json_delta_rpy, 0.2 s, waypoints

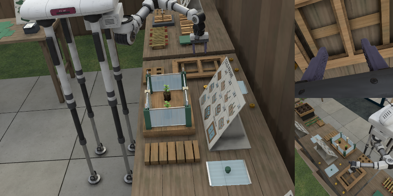R 690 51 138, 1 0 -100, -100 3 -1, 60. Base. Camera 519 -1766 1058, -9 82 -56, 99 3 -11

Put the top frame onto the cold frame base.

{"arm": {"position": {"x": -0.5, "y": 0.3, "z": -22.7}, "rotation": {"roll": -0.1, "pitch": 0.0, "yaw": 1.4}}, "base": {"forward": -0.2, "left": -0.4, "turn_left": 0.0}}
